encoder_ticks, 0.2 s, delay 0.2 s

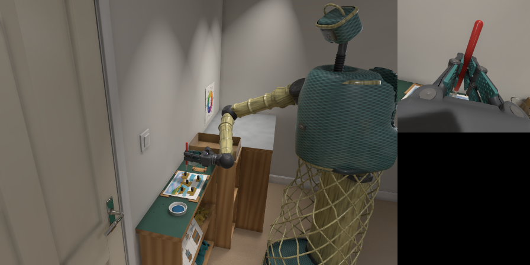R joints 53 48 90 117 -32 102 102, 738 -265 193, 87 -50 0, -50 -87 0, 12. Torso joints 795. Camera 1033 1161 944, -23 -89 -38, -97 24 1
2649,2593,3078,3374,1678,3211,3213,12,795

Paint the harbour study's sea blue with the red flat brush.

2660,2467,3080,3289,1682,3240,3185,0,794
